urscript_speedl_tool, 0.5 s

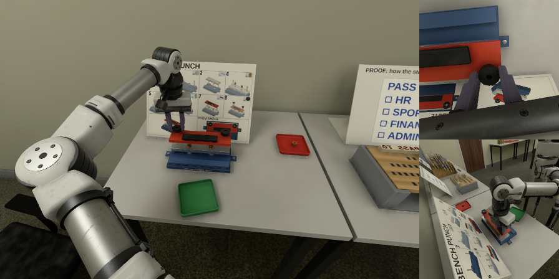R -115 402 549, 0 100 0, -100 0 -4, 30. Base. Head 5 40. Camera 515, 0 64 77, 100 0 0

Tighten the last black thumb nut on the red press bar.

speedl(in_tool([0.000, 0.000, 0.000, 0.01, 0.00, -1.48]), a=5)
rq_move(150)
set_base([0.000, 0.000, 0.000])
set_head([0.00, 0.00])
